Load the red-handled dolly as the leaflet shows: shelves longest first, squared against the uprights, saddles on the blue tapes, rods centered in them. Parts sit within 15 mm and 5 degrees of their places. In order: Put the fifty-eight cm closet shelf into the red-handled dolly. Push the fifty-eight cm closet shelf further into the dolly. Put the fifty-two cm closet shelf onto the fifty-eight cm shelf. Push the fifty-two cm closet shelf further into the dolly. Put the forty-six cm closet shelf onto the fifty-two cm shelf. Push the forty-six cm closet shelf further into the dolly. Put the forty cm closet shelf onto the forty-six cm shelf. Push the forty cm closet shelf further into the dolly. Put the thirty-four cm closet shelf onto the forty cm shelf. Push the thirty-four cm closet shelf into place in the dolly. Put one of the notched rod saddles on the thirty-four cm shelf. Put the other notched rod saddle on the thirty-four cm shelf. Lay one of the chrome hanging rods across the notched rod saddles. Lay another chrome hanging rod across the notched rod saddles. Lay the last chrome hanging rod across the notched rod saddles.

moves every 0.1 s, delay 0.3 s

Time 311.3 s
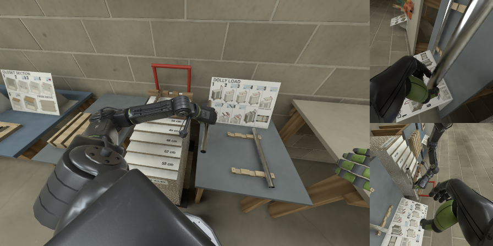C546 R587560279506563577404483521056t515511624i521583625m503582626r488582622l472584610e613548166 L524610367513580559402501522008t516468624i517435625m507455563r490458556l478459551e424582337 E539546

L464499540
L464499541500498500500
L465499542501498500500
L465499541501498500500t502482494r500499499l500499500
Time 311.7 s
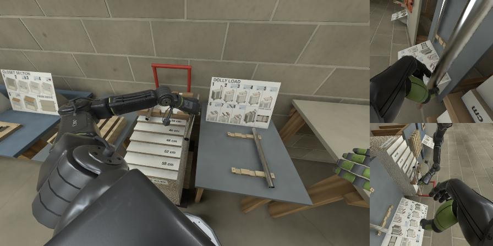C546 R587560279506563577404483521056t515511624i521583625m503582626r488582622l472584610e614548166 L505609385512580559402500520008t516468624i517435625m507455563r490458556l478459551e408566332 E539546

L465499541501498500500
L464499541501498500500
L465499539501498500500
L467501535
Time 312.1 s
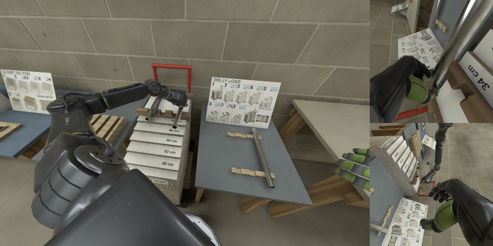C546 R587560279506563577404483521056t515511624i521583625m503582626r488582622l472584610e614548166 L490609404511579560401500517008t516468624i517435625m507455563r490457556l478458551e406563331 E539546

L469504531501499501500
L473507523
L478508515501499500500
L485506508
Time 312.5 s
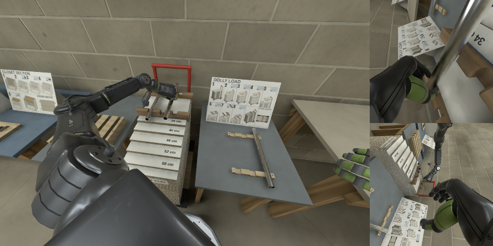C546 R587560279506563577404483521056t515511624i521583625m503582626r488582622l472584610e614548166 L477610418510579561401501515008t516468624i517435625m507455563r490457556l478458551e408566332 E539546

L492504503
L497500500
L499498499
hold
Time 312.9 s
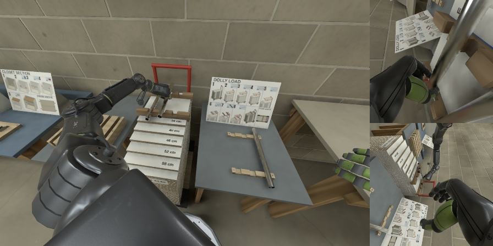C546 R587560279506563577404483521056t515511624i521583625m503582626r488582622l472584610e614548166 L468614425509579561401501514008t516468624i517435625m507455563r490457556l478458551e411570333 E539546

hold
hold
hold
L501497498
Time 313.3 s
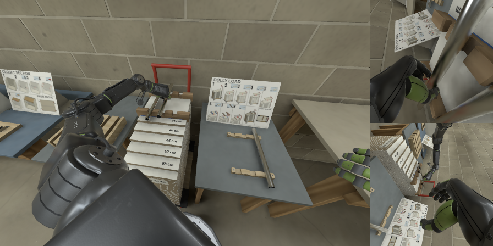C546 R587560279506563577404483521056t515511624i521583625m503582626r488582622l472584610e614548166 L468615425509579561401500514008t516468624i517435625m507455563r490457556l478458551e411570333 E539546

L502497497e499496502
Le499497501
L500497498500500500500
hold
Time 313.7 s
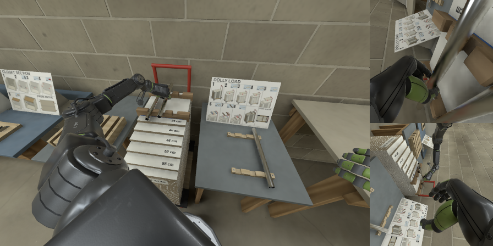C546 R587560279506563577404483521056t515511624i521583625m503582626r488582622l472584610e614548166 L468614425509579561401500514008t516468624i517435625m507455563r490457556l478458551e411569333 E539546

hold
L500502499
L500506499499501500500
L500510498
L500510499500501500500
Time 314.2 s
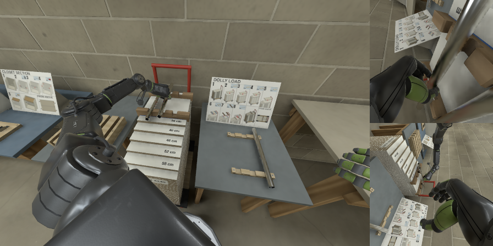C546 R587560279506563577404483521056t515511624i521583625m503582626r488582622l472584610e614548166 L468614425509579561401500514008t516468624i517435625m507455563r490457556l478458551e411569333 E539546

L500510499500501500500
L500507498
L500505498
L500503499
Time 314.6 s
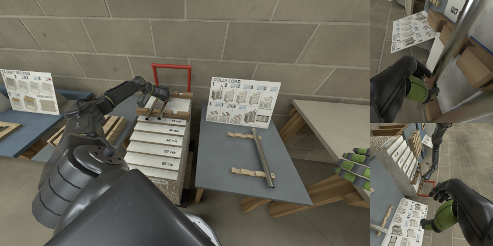C546 R587560279506563577404483521056t515511624i521583625m503582626r488582622l472584610e614548166 L468620424510579560401500516008t516468624i517435625m507455563r490457556l478458551e413572333 E539546

hold
hold
hold
Lt501491497i501509497
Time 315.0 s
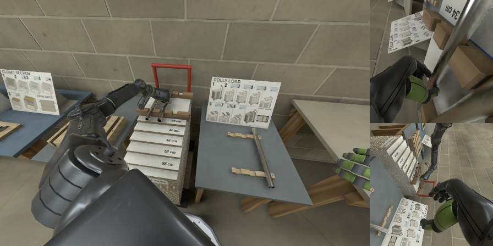C546 R587560279506563577404483521056t515511624i521583625m503582626r488582622l472584610e614548166 L468622424510579560401500516008t516468624i517435625m507455563r490457556l478458551e413573333 E539546

Lt501500500i500501500
Lt500502500i500498500
Lt500504500i500496500
Lt499512500i500489500m500501503r500501502l500501501
Lt499514500i499487500m500501507r500502506l501502505
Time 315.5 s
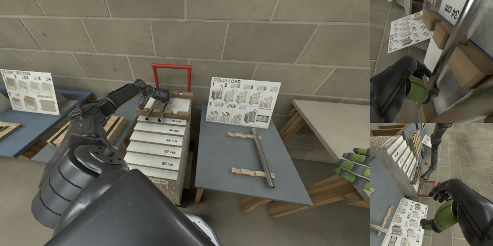C546 R587560279506563577404483521056t515511624i521583625m503582626r488582622l472584610e614548166 L468622424510579560401500516011t517470624i516434625m507455563r490457556l478458551e413573333 E539546

Lt499510500i499492500m500501509r500501504l500501503
Li499498500r500502504l501501506
Lm500500505r500501505l501501504
hold
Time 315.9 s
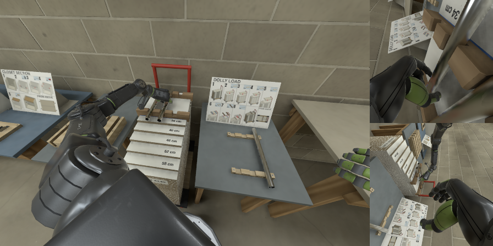C546 R587560279506563577404483521056t515511624i521583625m503582626r488582622l472584610e614548166 L468622425510579560401500516029t516483624i516422625m507457569r490459560l478460554e413573333 E539546

Lr500499503
L500498499r500500502l500500501
hold
L500497499r500500501
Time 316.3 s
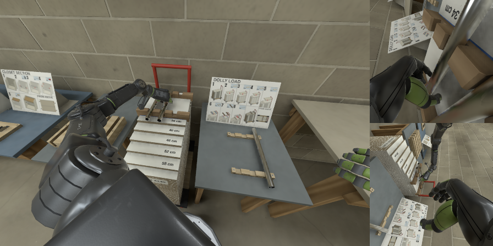C546 R587560279506563577404483521056t515511624i521583625m503582626r488582622l472584610e614548166 L468622424510579560401500516029t515484624i515423625m507457574r490460565l479461559e413573333 E539546

L501494499
L501488498
L503481495
L506474491
L514475484
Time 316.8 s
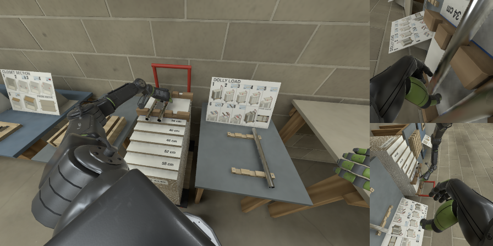C546 R587560279506563577404483521056t515511624i521583625m503582626r488582622l472584610e614548166 L468620424510579560401500516029t515484624i515423625m507457574r490460566l478461559e412572333 E539546

L523482474500501500500
L530491466
L534495462500501500500
L536497460499502500500
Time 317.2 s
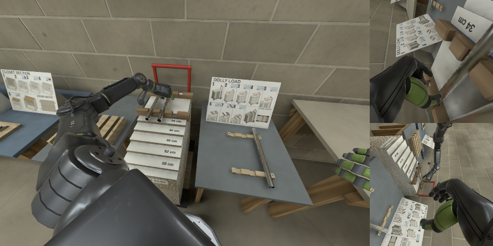C546 R587560279506563577404483521056t515511624i521583625m503582626r488582622l472584610e614548166 L472611419510579560401500516029t515484624i515423625m507457574r490460566l478461559e409567332 E539546

L537497460499502500500
L537497460e500496501
L537498459500502500500
L537497459
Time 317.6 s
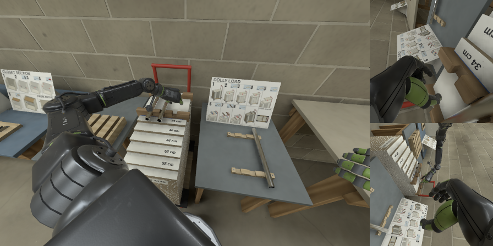C546 R587560279506563577404483521056t515511624i521583625m503582626r488582622l472584610e614548166 L489609401511580560402500518029t515484624i515423625m507457574r490460566l478461559e405562330 E539546

L537498460
L537497461499501500500
L538498461499502500500
L539499464
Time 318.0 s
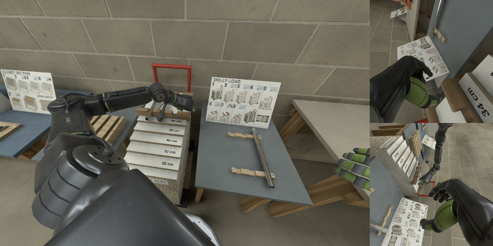C546 R587560279506563577404483521056t515511624i521583625m503582626r488582622l472584610e614548166 L503608385512579560402500520029t515484624i515423625m507457574r490460566l478461559e406563331 E539546

L542502468
L545505474
L548508479
L550509482500499500500
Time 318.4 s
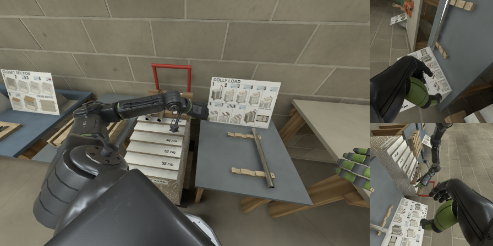C546 R587560279506563577404483521056t515511624i521583625m503582626r488582622l472584610e614548166 L520608369513580559402500522029t515484624i515423625m507457574r490460566l478461559e416574335 E539546

L550509483
L550509483500499500500
L550509482500499500500
L550509482500499499500
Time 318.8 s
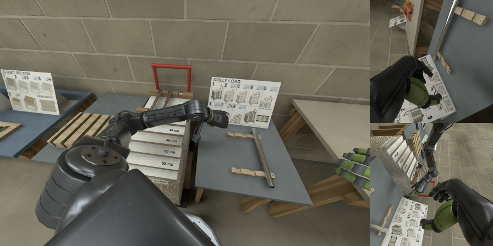C546 R587560279506563577404483521056t515511624i521583625m503582626r488582622l472584610e613548166 L544613359512580558402500521029t515484624i515423625m507457574r490460566l478461559e443591339 E539546

L549509483500499499500
L549510483500499500500
L549509483500499499500
L549509483500499499500
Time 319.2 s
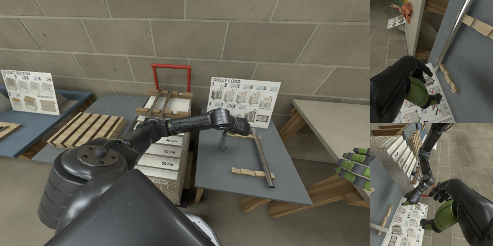C546 R587560279506563577404483521056t515511624i521583625m503582626r488582622l472584610e613548166 L566617352511581558402500519029t515484624i515423625m507457574r490460566l478461559e466597336 E539546

L549509483500499499500
L546511484500499499500
L542513487500499499500
L532519492
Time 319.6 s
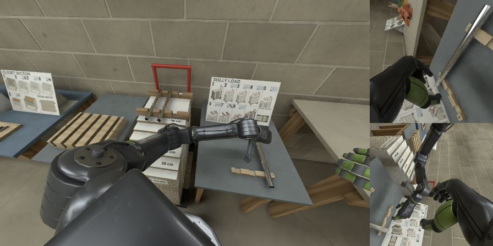C546 R587560279506563577404483521056t515511624i521583625m503582626r488582622l472584610e613548166 L586621345510581558401500517029t515484624i515423625m507457574r490460566l478461559e482598331 E539546

L518525497
L507526501
L501520503
L498512503
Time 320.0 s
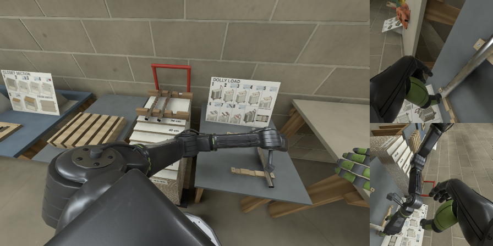C546 R587560279506563577404483521056t515511624i521583625m503582626r488582622l472584610e613548167 L602629340509581558401499516029t515484624i515423625m507457574r490460566l478461559e499597322 E539546

L498505501
hold
hold
hold
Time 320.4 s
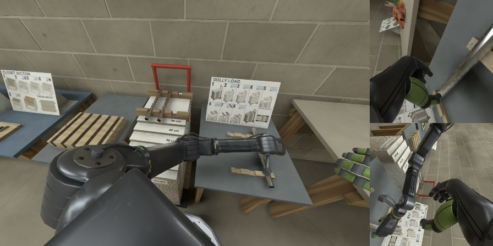C546 R587560279506563577404483521056t515511624i521583625m503582626r488582622l472584610e613548166 L604636341509581558401500516029t515484624i515423625m507457574r490460566l478461559e500599319 E539546

hold
L498499501
L497499502
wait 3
L499508501500499500500t500499500i500501500
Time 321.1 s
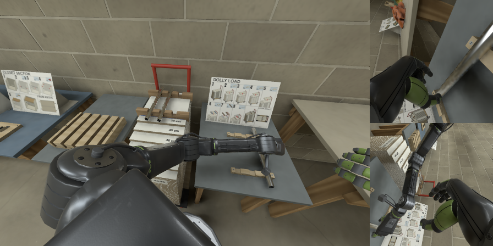C546 R587560279506563577404483521056t515511624i521583625m503582626r488582622l472584610e613548166 L603637341510581558401500516029t515484624i515423625m507457574r490460566l478461559e499599320 E539546

L500518502t500493499i500507499r500500499
L500524502t500495500i500504500r500500501
L500524503t500494499i500506499r500500499
L499519502t500500501i500500501r500500501
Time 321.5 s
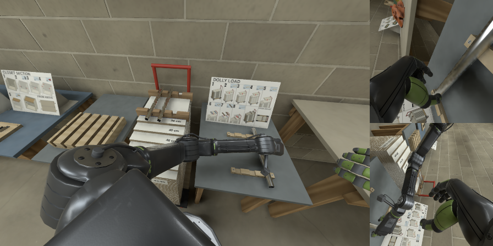C546 R587560279506563577404483521056t515511624i521583625m503582626r488582622l472584610e613548166 L603641342509581558401500515027t515483624i515424625m507457574r490460566l478461559e500600318 E539546

L499511501t500495499i500506499r500500499
L499504501t500502500i500499500r500500501
Lt500501500
Li500496501
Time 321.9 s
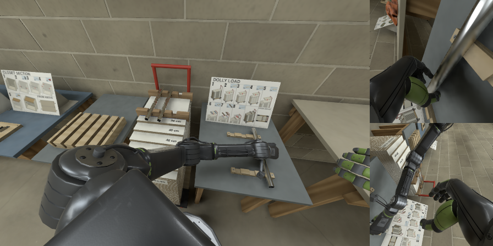C546 R587560279506563577404483521056t515511624i521583625m503582626r488582622l472584610e613548166 L603649343509581558401500515021t515478624i515428625m507457574r490460566l478461559e500601316 E539546

hold
Lt500496500i500504500
Lt500495500
Li500506500
Lt500496500i500504500
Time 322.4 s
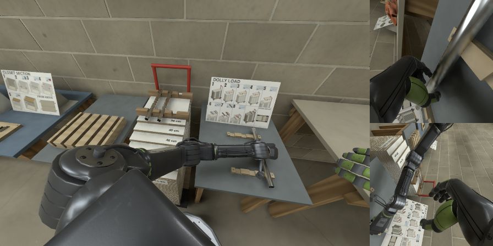C546 R587560279506563577404483521056t515511624i521583625m503582626r488582622l472584610e613548166 L604650343509581558401500515022t515479624i515427626m507457574r490460566l478461559e500602316 E539546

Li500504500
Lt500497500i500505500
Lt500497500i500505500
Lt500496500i499500500
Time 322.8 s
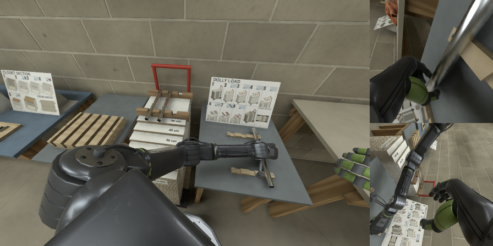C546 R587560279506563577404483521056t515511624i521583625m503582626r488582622l472584610e613548166 L604650343509581558401500515013t515473624i515433625m507457574r490460566l478461559e500602316 E539546

Lt500497499i501505498r500500499
Lt501490497i502512496m500500498r500500497l501500498
Lt501483494i503520493m500500497
Lt501482494i503520493r500500497l501500497
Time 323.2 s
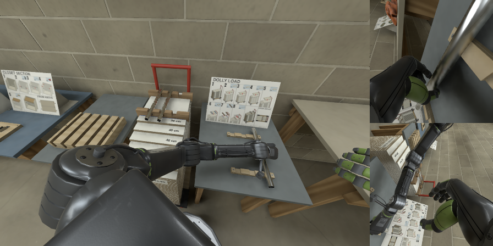C546 R587560279506563577404483521056t515511624i521583625m503582626r488582622l472584610e613548167 L604650343509581558401500515011t515472624i515435626m507457574r490460566l478461559e500602316 E539546

Lm500500497r500500497
L498495499m500500497r500500497l501500498
L498491499m500500497r500500497l500500498
L498484500m500500497r500500497l500500498
L499476500
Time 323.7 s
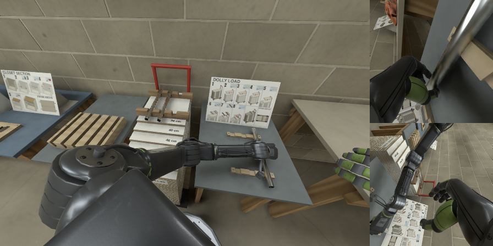C546 R587560279506563577404483521056t515511624i521583625m503582626r488582622l472584610e613548166 L603650343509581558401500515009t516470624i515437625m507456571r490460563l479461556e500602316 E539546

L498465500m500500497r500499497l500499498e499489512
L496458500
L495462500m500500497l500499498
L497473500
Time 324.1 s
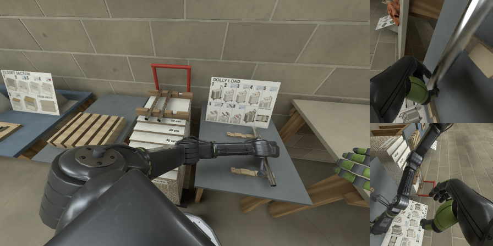C546 R587560279506563577404483521056t515511624i521583625m503582626r488582622l472584610e613548166 L603644343509581558401500515009t516470624i516437625m507456567r490460559l479461554e499601318 E539546

L498485500m500499498r500499499l500499499
L498494500
hold
L499498500r499499499
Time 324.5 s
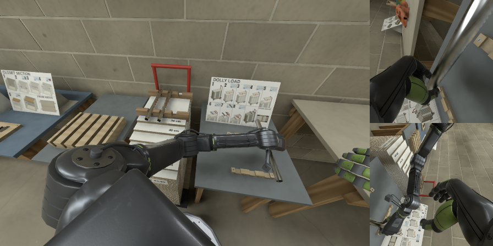C546 R587560279506563577404483521056t515511624i521583625m503582626r488582622l472584610e613548166 L602629343509581558401500515009t516470624i516437625m507456564r490459557l478459552e499596323 E539546

L498498500
L494496501
L487495503
L476493506500501500500
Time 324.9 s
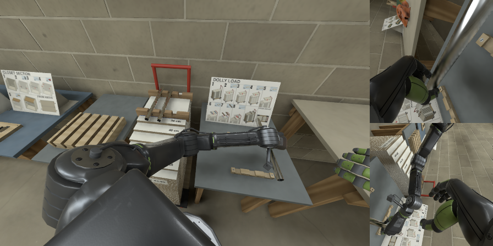C546 R587560279506563577404483521056t515511624i521583625m503582626r488582622l472584610e613548166 L602628343509581558401500515009t516470624i516437625m507455563r490458556l478459551e499596323 E539546

L465491509
L457488512500501500500
L452487514500501500500
L450486515500501500500
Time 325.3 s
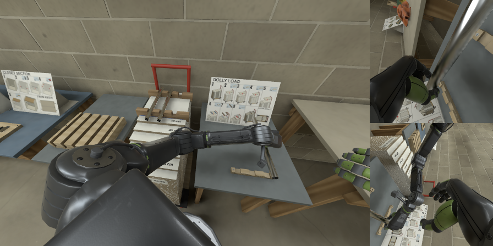C546 R587560279506563577404482521056t515511624i521583625m503582626r488582622l472584610e613548166 L594627345509581558401500516009t516470624i516437625m507455563r490458556l478459551e494597326 E539546

L449486514
L449486514500501501500
L449487514500502501500
L449486515
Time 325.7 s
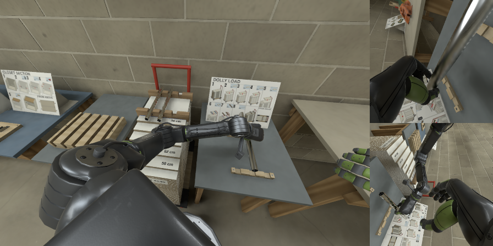C546 R587560279506563577404483521056t515511624i521583625m503582626r488582622l472584610e613548166 L572621352511581558402501517009t516470624i516437625m507455563r490458556l478459551e470599334 E539546

L449487515500501500500e449483508
L449487515e448479505
L449487515500501500500
L450486515
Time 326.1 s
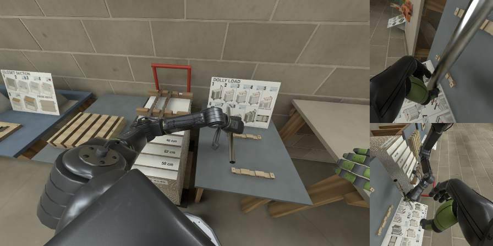C546 R587560279506563577404482521056t515511624i521583625m503582626r488582622l472584610e613548166 L550615358512580558402500520009t516470624i516437625m507455563r490458556l478459551e449593339 E539546

L451487516500501500500
L455489520
L460491526
L466494533500499500500
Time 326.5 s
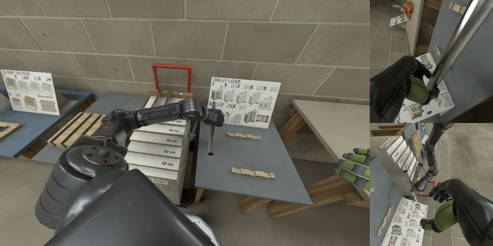C546 R587560279506563577404483521056t515511624i521583625m503582626r488582622l472584610e613548166 L529610365513580559402500521009t516470624i516437625m507455563r490458556l478459551e426582338 E539546

L471496540500498500500
L474499543500498501500
L475499545500498500500
L475499546500498500500
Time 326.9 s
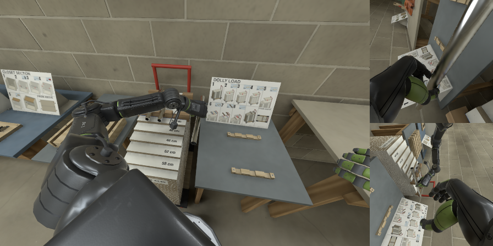C546 R587560279506563577404483521056t515511624i521583625m503582626r488582622l472584610e614548166 L514608380513580559402500521009t516470624i516437625m507455563r490458556l478459551e414571335 E539546

L476499546501498500500
L476499544501498500500
L476500543501498500500
L476502539501498500500
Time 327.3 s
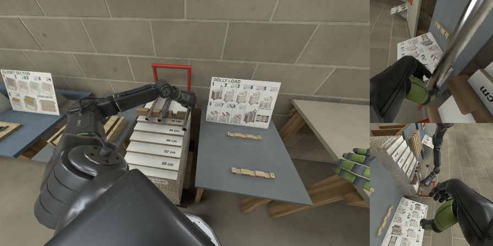C546 R587560279506563577404483521056t515511624i521583625m503582626r488582622l472584610e614548166 L503609400511580559402500518009t516470624i516437625m507455563r490458556l478459551e414570335 E539546

L477505532
L478506523500499500500
L482507514
L487505507501499501500
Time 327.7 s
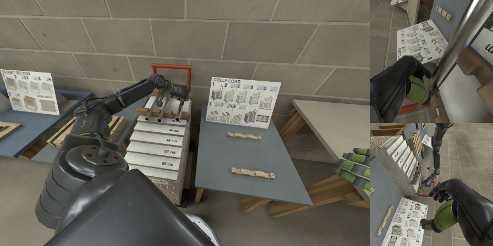C546 R587560279506563577404483521056t515511624i521583625m503582626r488582622l472584610e614548166 L493611417510580559401500515009t516470624i516437625m507455563r490458556l478459551e418573337 E539546

L492503503
L496501501
hold
hold
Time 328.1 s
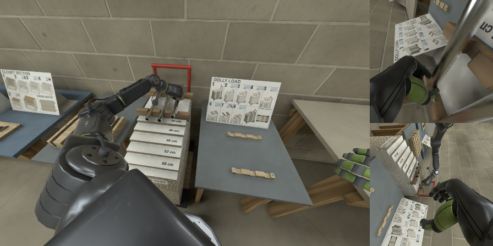C546 R587560279506563577404483521056t515511624i521583625m503582626r488582622l472584610e614548166 L487614422508580559401500514009t516470624i516437625m507455563r490458556l478459551e419574337 E539546

hold
hold
L500497498
L501497497
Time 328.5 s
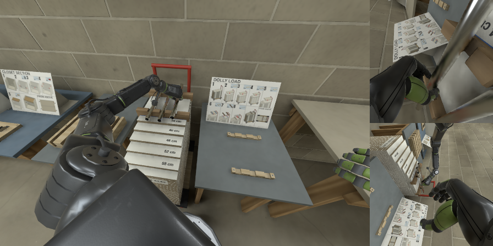C546 R587560279506563577404483521056t515511624i521583625m503582626r488582622l472584610e614548166 L487615422508580559401500514009t516470624i516437625m507455563r490458556l478459551e419574337 E539546

L501497497
hold
hold
L500502498
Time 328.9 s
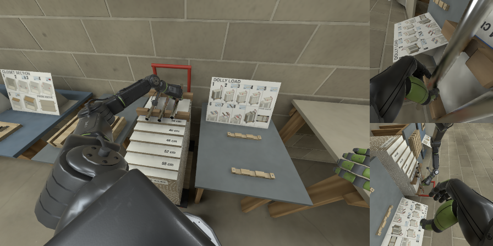C546 R587560279506563577404483521056t515511624i521583625m503582626r488582622l472584610e614548166 L487614422508580559401500514009t516470624i516437625m507455563r490458556l478459551e419574337 E539546

L500506498
L500510498499500500500
L500510499
L499510499
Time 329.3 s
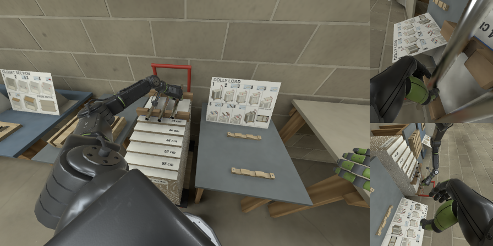C546 R587560279506563577404483521056t515511624i521583625m503582626r488582622l472584610e614548166 L487616421508580559401500514009t516470624i516437625m507455563r490458556l478459551e418574337 E539546

L499508499
L500505498
L500502498
hold
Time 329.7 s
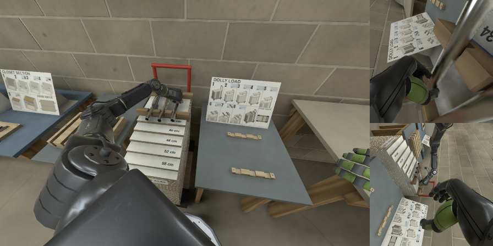C546 R587560279506563577404483521056t515511624i521583625m503582626r488582622l472584610e614548166 L487621421508581559401500514009t516470624i516437625m507455563r490458556l478459551e420576336 E539546

hold
L500498499
hold
Lt501487496i502514496r500499500
Lt500495499i500505499
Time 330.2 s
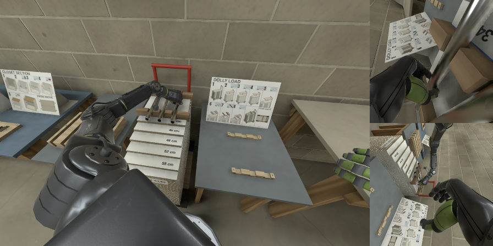C546 R587560279506563577404483521056t515511624i521583625m503582626r488582622l472584610e614548166 L487623421508581559401500514009t516470624i516437625m507455563r490458556l478459551e420577336 E539546

Lt500501500i500499500r500501500
Lt500503500i500497500r500501500
Lt500505500i500495500
Lt500513500i500487500m500501505r500500503l500501501
Lt500511500m500502507r500501504l501502505
Lt500507500i500492500m499501509r500501507l500501504
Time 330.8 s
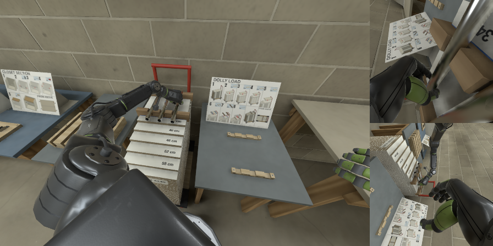C546 R587560279506563577404483521056t515511624i521583625m503582626r488582622l472584610e614548166 L487622421508581559401500514014t516474624i515434625m507455563r490458556l478459551e420577336 E539546

Li500498500m499500506l500501503
Lm499499504r500500504l500500502
Lr500500502
L500498499r500500502l501500502
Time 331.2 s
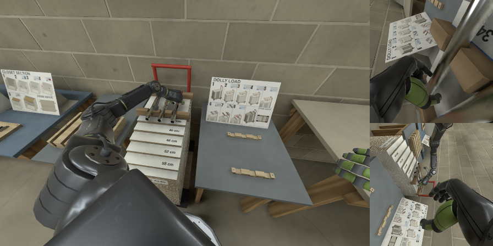C546 R587560279506563577404483521056t515511624i521583625m503582626r488582622l472584610e614548166 L487622421508581559401500514029t515484624i515423625m506457572r490460563l478460556e420577336 E539546

Lm500500501r500500502
L500497499l500500502
L500496499
L501491498l500500501
L501484497
L500475493e491486500
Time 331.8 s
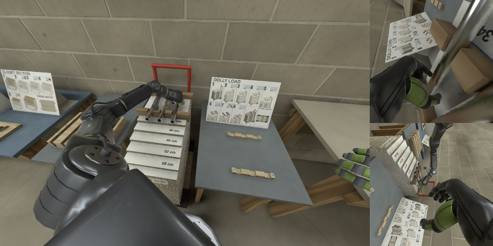C546 R587560279506563577404483521056t515511624i521583625m503582626r488582622l472584610e614548166 L487622421508581559401500514029t515484624i515423625m506456574r490460566l478461558e419577336 E539546

L497469487e484480497
L491469477501499500500
L484472467501498500500
L480473460502498499500
